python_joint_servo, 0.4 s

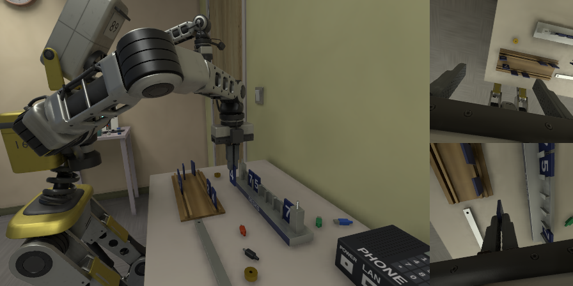R joints 118 36 -119 94 -67 78 -43, 471 -180 161, -1 0 -100, 100 4 -1, 5. L joints 142 19 -126 59 -42 105 -150, 480 180 411, 0 0 -100, 0 -100 0, 110. Torso joints 360. Base. Camera 278 -754 392, 23 94 -26, 97 -25 -4
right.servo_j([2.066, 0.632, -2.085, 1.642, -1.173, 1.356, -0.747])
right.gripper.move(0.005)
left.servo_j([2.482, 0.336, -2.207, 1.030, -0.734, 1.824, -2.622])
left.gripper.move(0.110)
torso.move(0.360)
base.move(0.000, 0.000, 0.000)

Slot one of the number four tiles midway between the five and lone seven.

right.servo_j([1.917, 0.455, -2.063, 1.096, -1.139, 1.429, -1.068])
right.gripper.move(0.000)
left.servo_j([2.482, 0.339, -2.207, 1.034, -0.734, 1.822, -2.620])
torso.move(0.361)
